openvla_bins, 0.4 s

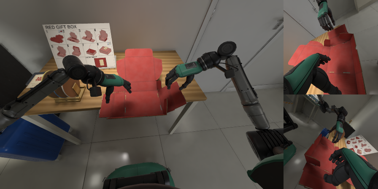R 163 -36 480, -19 62 76, -98 -12 -14, 46, tips 15 16 124, 21 78 125, 4 77 125, -13 78 122, -28 80 109. L -110 6 476, -3 63 78, -82 43 -38, 96, tips 15 12 123, 21 -106 124, 4 -106 125, -12 -105 122, -27 -100 105. Base. Camera 1245, 2 -63 -77

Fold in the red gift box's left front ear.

63 135 150 128 143 104 125 128 128 128 128 128 128 128 128 128 128 128 128 128 128 128 112 144 118 129 94 85 255 128 128 128 128 128 128 128 128 128 128 128 128 128 127 127 128 128 128
